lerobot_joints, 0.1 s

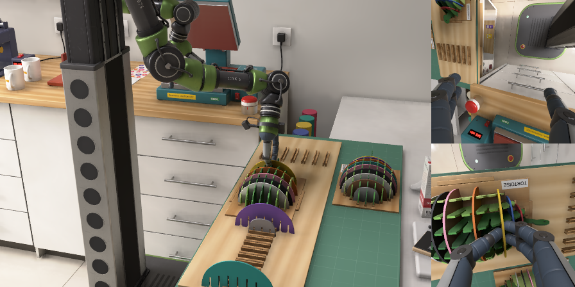R joints -34 12 67 -28 -98 -55, 448 -23 101, 1 11 -99, 1 99 11, 0, tips 0 -8 145, 12 9 146, -12 8 146. L joints 2 -60 143 -1 -105 -2, 110 222 260, 31 0 -95, -95 0 -31, 126, tips 0 75 145, 12 -74 147, -12 -74 147. Torso joints 820. Base. Camera 768 -1591 859, -27 87 -40, 96 29 -2
{"right_j1.pos": -33.6, "right_j2.pos": 11.7, "right_j3.pos": 67.2, "right_j4.pos": -27.9, "right_j5.pos": -98.3, "right_j6.pos": -54.9, "right_grip.pos": 0, "right_thumb_x.pos": 0.0, "right_thumb_y.pos": -7.9, "right_thumb_z.pos": 145.2, "right_index_x.pos": 11.5, "right_index_y.pos": 8.6, "right_index_z.pos": 146.4, "right_middle_x.pos": -11.5, "right_middle_y.pos": 8.5, "right_middle_z.pos": 146.3, "left_j1.pos": 2.1, "left_j2.pos": -60.2, "left_j3.pos": 143.0, "left_j4.pos": -0.8, "left_j5.pos": -104.8, "left_j6.pos": -2.1, "left_grip.pos": 100, "left_thumb_x.pos": 0.0, "left_thumb_y.pos": 75.2, "left_thumb_z.pos": 145.4, "left_index_x.pos": 11.5, "left_index_y.pos": -74.1, "left_index_z.pos": 146.5, "left_middle_x.pos": -11.5, "left_middle_y.pos": -74.1, "left_middle_z.pos": 146.5, "t1.pos": 819.6, "forward.pos": 0.0, "left.pos": 0.0, "turn_left.pos": 0.0}

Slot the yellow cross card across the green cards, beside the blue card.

{"right_j1.pos": -33.7, "right_j2.pos": 11.6, "right_j3.pos": 68.1, "right_j4.pos": -28.0, "right_j5.pos": -99.1, "right_j6.pos": -55.3, "right_grip.pos": 4, "right_thumb_x.pos": 0.0, "right_thumb_y.pos": -10.9, "right_thumb_z.pos": 145.1, "right_index_x.pos": 11.5, "right_index_y.pos": 12.0, "right_index_z.pos": 146.4, "right_middle_x.pos": -11.5, "right_middle_y.pos": 12.0, "right_middle_z.pos": 146.3, "left_j1.pos": 2.1, "left_j2.pos": -60.3, "left_j3.pos": 143.0, "left_j4.pos": -0.8, "left_j5.pos": -104.8, "left_j6.pos": -2.2, "left_grip.pos": 100, "left_thumb_x.pos": 0.0, "left_thumb_y.pos": 75.2, "left_thumb_z.pos": 145.4, "left_index_x.pos": 11.5, "left_index_y.pos": -74.1, "left_index_z.pos": 146.5, "left_middle_x.pos": -11.5, "left_middle_y.pos": -74.1, "left_middle_z.pos": 146.5, "t1.pos": 819.6, "forward.pos": 0.0, "left.pos": -0.1, "turn_left.pos": 0.0}
